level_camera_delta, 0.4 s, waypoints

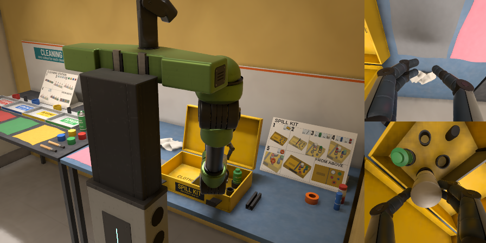R 189 772 1415, 1 100 -1, -94 0 -35, 47, tips 0 -32 145, 12 32 146, -12 33 147. L -236 695 1628, 9 98 15, -84 0 54, 26, tips 0 22 146, 12 -21 147, -12 -21 147. Base. Camera 1736, 0 38 93, 100 1 0

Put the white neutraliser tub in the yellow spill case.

R500531505501501501485t500521494i500482496m500481496 L500500500500500500501t500500500i500500500m500500500 B500500500
